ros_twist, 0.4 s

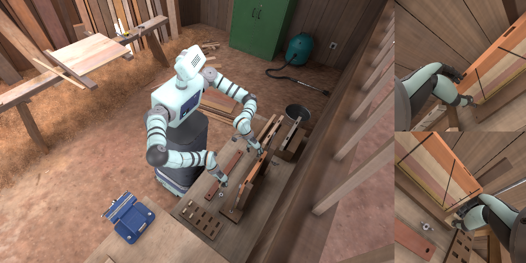R 498 -224 190, 0 0 -100, 100 0 0, 6, tips 12 30 105, 17 49 105, 4 49 105. L 557 5 261, 7 1 -100, -100 -3 -7, 42, tips 13 -13 104, 18 -68 105, 4 -66 105. Base. Camera 710 -736 1286, -38 51 -77, 80 60 0

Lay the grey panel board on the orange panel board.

right_twist: {linear: {x: 0.072, y: 0.187, z: 0.108}, angular: {x: -0.01, y: 0.00, z: 0.01}}
right_gripper: {position: 0.000}
right_thumb: {thumb_x: 0.000, thumb_y: 0.000, thumb_z: 0.000}
right_index: {index_x: 0.000, index_y: 0.000, index_z: 0.000}
right_middle: {middle_x: 0.000, middle_y: 0.000, middle_z: 0.000}
left_twist: {linear: {x: -0.043, y: 0.234, z: -0.028}, angular: {x: -0.02, y: -0.03, z: -0.03}}
left_gripper: {position: 0.041}
left_thumb: {thumb_x: 0.000, thumb_y: 0.000, thumb_z: 0.000}
left_index: {index_x: 0.000, index_y: 0.000, index_z: 0.000}
left_middle: {middle_x: 0.000, middle_y: 0.000, middle_z: 0.000}
cmd_vel: {linear: {x: 0.000, y: 0.000}, angular: {z: 0.000}}
